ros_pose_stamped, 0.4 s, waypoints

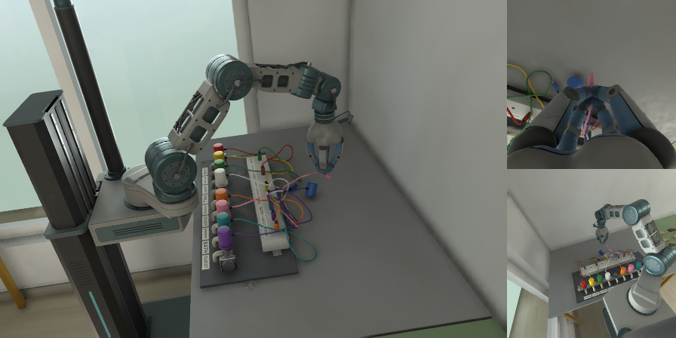R 601 -2 119, 0 0 -100, -39 -92 0, 0, tips 0 -8 161, 11 0 160, 0 11 161, -11 0 161. Base. Camera 291 -1046 782, 7 85 -52, 98 -14 -10
pose: {position: {x: 0.6012, y: -0.0016, z: 0.1187}, orientation: {x: -0.980, y: 0.197, z: 0.002, w: 0.002}}
gripper: {position: 0.0001}
thumb: {thumb_x: 0.0000, thumb_y: -0.0084, thumb_z: 0.1607}
index: {index_x: 0.0105, index_y: 0.0000, index_z: 0.1604}
middle: {middle_x: 0.0000, middle_y: 0.0106, middle_z: 0.1609}
ring: {ring_x: -0.0110, ring_y: 0.0000, ring_z: 0.1612}
base: {forward: 0.0000, left: 0.0000, turn_left: 0.000}

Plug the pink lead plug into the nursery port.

pose: {position: {x: 0.5845, y: 0.0336, z: 0.1327}, orientation: {x: -0.998, y: -0.061, z: -0.005, w: -0.002}}
gripper: {position: 0.0000}
thumb: {thumb_x: 0.0000, thumb_y: 0.0046, thumb_z: 0.1537}
index: {index_x: -0.0045, index_y: 0.0000, index_z: 0.1524}
middle: {middle_x: 0.0000, middle_y: -0.0054, middle_z: 0.1518}
ring: {ring_x: 0.0060, ring_y: 0.0000, ring_z: 0.1521}
